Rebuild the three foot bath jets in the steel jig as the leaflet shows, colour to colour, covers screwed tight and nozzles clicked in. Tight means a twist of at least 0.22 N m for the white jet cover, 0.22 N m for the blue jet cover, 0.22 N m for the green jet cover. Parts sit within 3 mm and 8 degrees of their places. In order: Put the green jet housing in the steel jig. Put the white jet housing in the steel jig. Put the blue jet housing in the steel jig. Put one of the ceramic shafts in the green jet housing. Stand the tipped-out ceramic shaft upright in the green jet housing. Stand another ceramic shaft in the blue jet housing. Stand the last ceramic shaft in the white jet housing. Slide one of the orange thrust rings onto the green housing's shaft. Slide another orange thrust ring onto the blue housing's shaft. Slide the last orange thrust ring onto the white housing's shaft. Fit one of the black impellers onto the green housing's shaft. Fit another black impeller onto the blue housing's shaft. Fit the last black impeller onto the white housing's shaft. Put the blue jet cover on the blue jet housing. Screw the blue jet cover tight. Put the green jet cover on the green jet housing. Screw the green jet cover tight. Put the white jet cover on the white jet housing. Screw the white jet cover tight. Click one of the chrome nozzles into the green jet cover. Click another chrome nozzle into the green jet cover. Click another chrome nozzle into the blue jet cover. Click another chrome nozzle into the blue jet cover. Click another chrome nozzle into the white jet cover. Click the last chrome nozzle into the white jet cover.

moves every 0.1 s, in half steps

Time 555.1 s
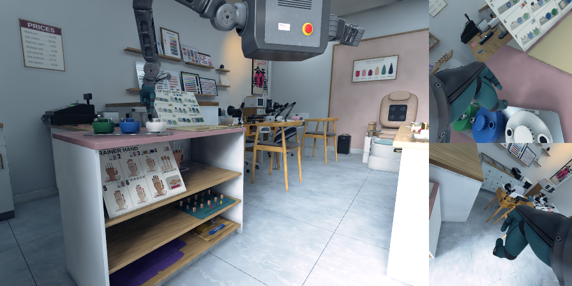C508 R617413655500600500475500597011t517529607i517565608m507544574r490540566e692396579 L419498541502600501560500420017t515475624i515431626m506456574r490460566e438375470

L585506563
L585508563500496500500
L585508563500494500500
L585506563500494500500
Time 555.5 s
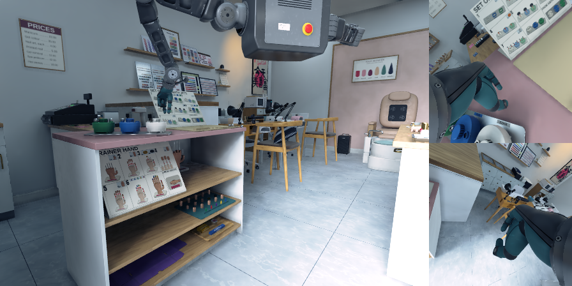C508 R617413655500600500475500597011t517529607i517565608m507544574r490540566e692396579 L438499555502600501564500423017t515475624i515431626m506456574r490460566e433383476

L585506563500494500500
L585506565500494500500
L585506565500494500500
L587506564500494500500
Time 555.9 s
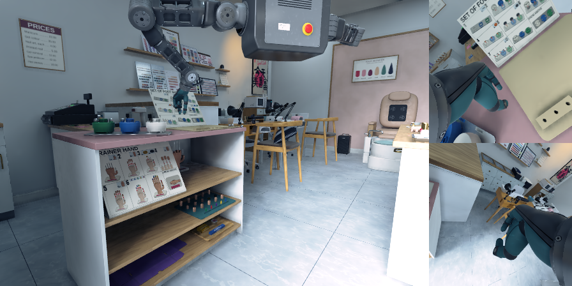C508 R617413655500600500475500597011t517529607i517565608m507544574r490540566e692396579 L454500567501600501567499425017t515475624i515431626m506456574r490460566e429405481

L588508562500494500500
L585508563499494502500
L585506563499494502500
L585506563500494500500
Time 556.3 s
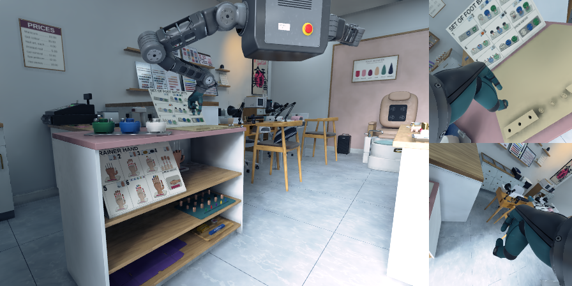C508 R617413655500600500475500597011t517529607i517565608m507544574r490540566e692396579 L475502582501600500570500429017t515475624i515431626m506456574r490460566e434434492

L585508563500496500500
L586508561500496500500
L588506562500494500500e566574585
L587506564499494502500e570560586
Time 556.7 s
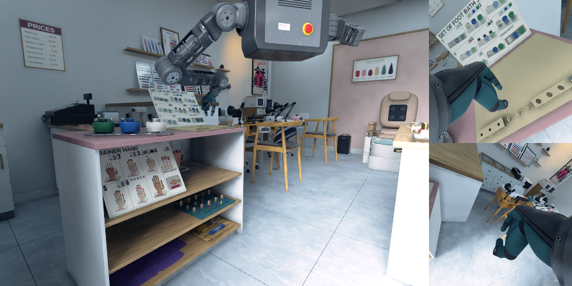C508 R617413655500600500475500597011t517529607i517565608m507544574r490540566e692396579 L491503594501600500573499431017t515475624i515431626m506456574r490460566e447454509

L585506565e573550583
L586508561500496500500e575540577
L583510558e576530573
L578512555500498500500e572520566
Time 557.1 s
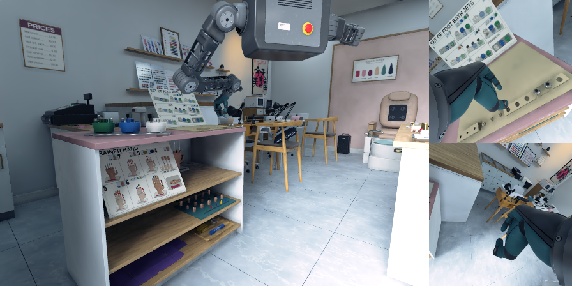C508 R617413655500600500475500597011t517529607i517565608m507544574r490540566e692396579 L512505610500600500575500434017t515475624i515431626m506456574r490460566e464463527

L569516550500498500500
L556520542
L545526532502498501500
L529532521
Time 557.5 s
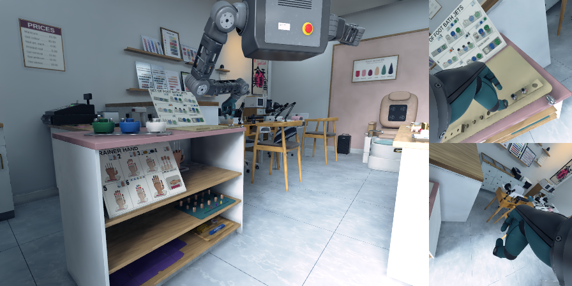C508 R617413655500600500475500597011t517529607i517565608m507544574r490540566e692396579 L524510618500600500576500435017t515475624i515431626m506456574r490460566e477466537

L517534512
L505526504
L502518501
L500510500
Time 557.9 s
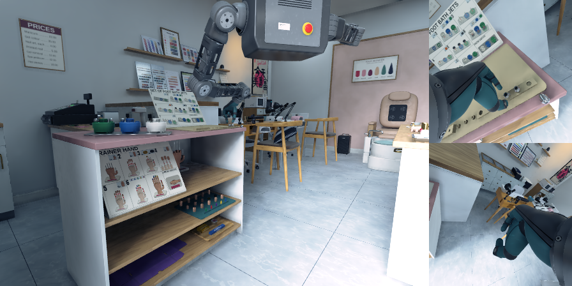C508 R617413655500600500475500597011t517529607i517565608m507544574r490540566e692396579 L525515619500600500576500435017t515475624i515431626m506456574r490460566e480467537

hold
hold
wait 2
L496506505
L493512508
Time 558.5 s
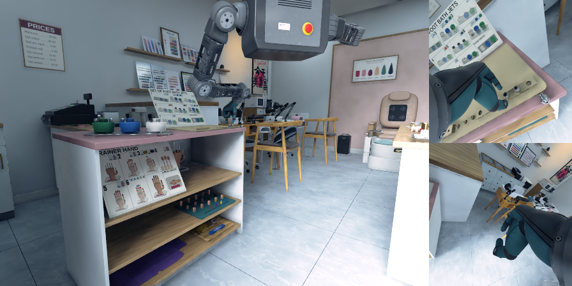C508 R617413655500600500475500597011t517529607i517565608m507544574r490540566e692396579 L525516620500600500576500435017t515475624i515431626m506456574r490460566e480467537

L494518507
L497524503
L500522500
L500514500
